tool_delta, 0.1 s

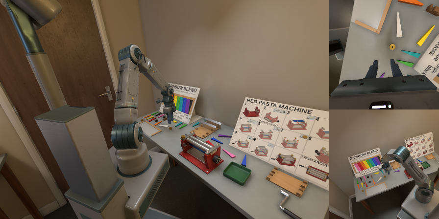R -17 494 972, 0 100 -1, 43 1 90, 36. Base. Camera 1371, -5 38 92, 99 13 0

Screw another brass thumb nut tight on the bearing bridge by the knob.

R523530535500501473500 B500500500
